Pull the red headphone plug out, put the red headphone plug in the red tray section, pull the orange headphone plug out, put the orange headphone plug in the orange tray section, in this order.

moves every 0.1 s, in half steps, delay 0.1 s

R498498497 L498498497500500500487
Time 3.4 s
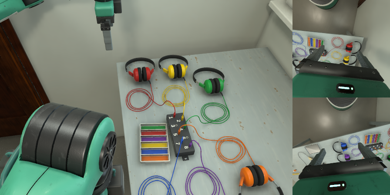C551 R476607277500600500492500600110e447564189 L467614404500600500493500600110e395597447

L502500493500500497500
L512502489501500494479e509496496
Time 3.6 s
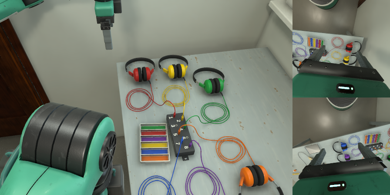C551 R476607277500600500492500600110e447564189 L467614403500600500493500600097e395597447

L527514477502498489500e514486495
R499500498 L547528462502498483487e517492492
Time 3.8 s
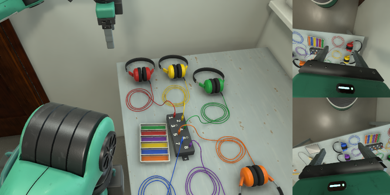C551 R476607277500600500492500600110e447564189 L469615402502600500492500600084e395597447

L558544454503498478500e528506484
L564558449502496473487
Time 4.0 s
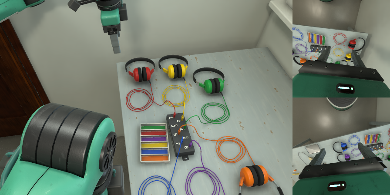C551 R476607277500600500492500600110e447564189 L475619398509600501492500600071e397596446

L563570447502496473500
L566570448502496473487
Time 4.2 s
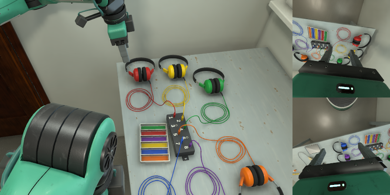C551 R476607277499600500492500600110e447564189 L482626393518598502490500599058e400598445

L564572449502498473500
L564572449502498473487
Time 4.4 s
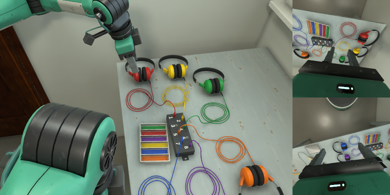C551 R477607277500600500492500600110e447564189 L489633388527596503489500599044e403601442

L564572449502496473500
L564570449504496472487
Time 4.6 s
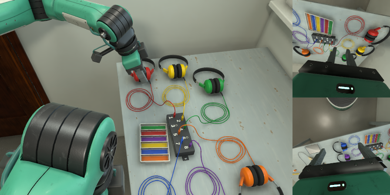C551 R476607277500600500492500600110e447564189 L497643381537593505487500599031e408607438

L559572452504496472500
L551570459503498475500
